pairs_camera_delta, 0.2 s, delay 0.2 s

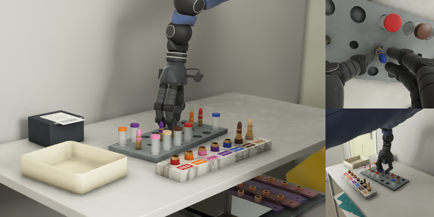R 22 40 1598, -10 99 9, -43 4 -90, 20, tips 0 -22 177, 15 21 178, -15 21 178. Camera 472, 2 -97 -24

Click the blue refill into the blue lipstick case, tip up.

position x=+0 y=+0 z=+0 grip=-13 thumb thumb_x=+0 thumb_y=+7 thumb_z=+0 index index_x=+0 index_y=-8 index_z=+0 middle middle_x=+0 middle_y=-7 middle_z=+0
